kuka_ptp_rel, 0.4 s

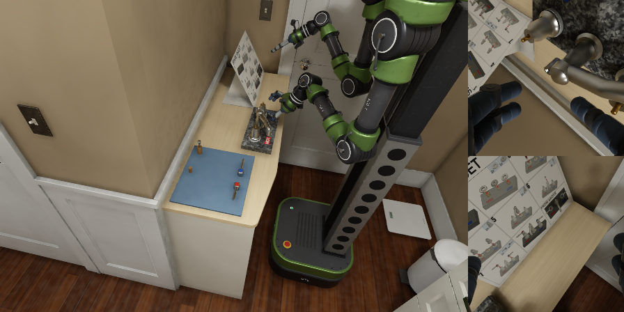R joints 51 -14 138 44 -88 82, 390 -467 317, 46 -45 -77, -71 -71 0, 126, tips 0 -75 146, 12 74 147, -12 74 147. L joints -58 -9 113 -28 -94 -10, 391 -106 195, 63 -49 -60, -1 77 -64, 48, tips 0 33 145, 12 -32 147, -12 -32 146. Torso joints 813. Base. Camera 333 1028 988, 13 -69 -71, -97 -24 5

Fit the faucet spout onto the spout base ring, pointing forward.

L: PTP_REL {A1 7.72, A2 2.24, A3 0.07, A4 19.41, A5 -2.06, A6 13.28}
L: GRIP(47.7)
